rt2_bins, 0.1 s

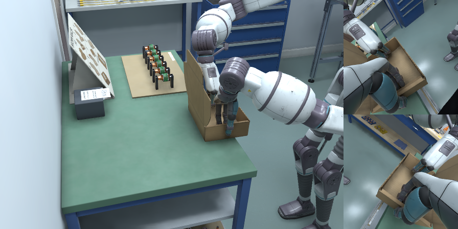R 637 -45 914, 4 -25 -97, -1 97 -25, 3, tips 25 38 153, 33 62 151, 8 62 151. L 646 151 916, 6 26 -96, 4 96 26, 25, tips 21 -32 152, 33 -77 153, 9 -78 152. Base. Camera 1107 1102 1656, -22 -81 -55, -96 26 0

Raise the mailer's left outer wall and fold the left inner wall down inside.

0 128 128 128 128 128 128 255 128 128 128 128 128 128 128 128 128 128 129 128 128 128 128 237 128 127 128 128 128 128 128 129 128 128 128 128
